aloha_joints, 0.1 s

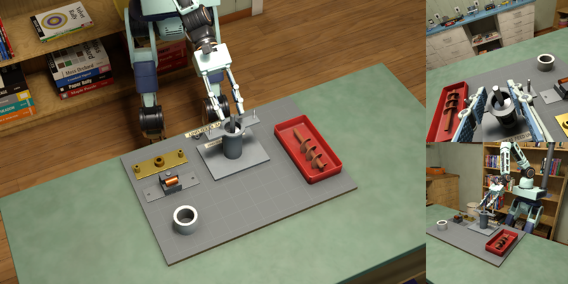R joints 27 38 38 127 9 -39 151, 641 89 189, 85 17 -51, 19 -98 -1, 45. Torso joints 383. Base. Camera 1741 -119 1388, -64 9 -77, 18 98 -3
[0.465, 0.671, 0.662, 2.223, 0.163, -0.686, 2.630, 0.32, 0.383, 0.000, 0.000, 0.000]

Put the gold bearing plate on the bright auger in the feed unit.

[0.589, 0.570, 0.718, 2.281, 0.108, -0.603, 2.674, 0.43, 0.384, 0.000, 0.000, 0.000]
